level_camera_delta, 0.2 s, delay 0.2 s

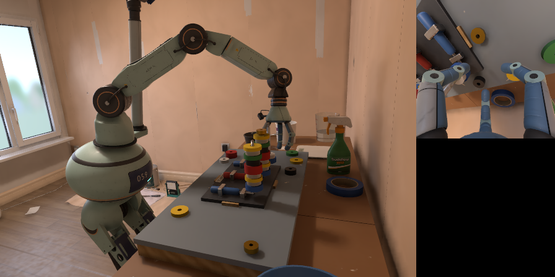R 240 309 991, -9 97 -21, 99 11 12, 65, tips 0 -41 146, 35 20 147, -35 20 146. Base. Camera 1196, -2 25 97, 100 8 0

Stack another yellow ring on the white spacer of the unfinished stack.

R551523515522500490501t500500500i500500500m500500500 B500500500
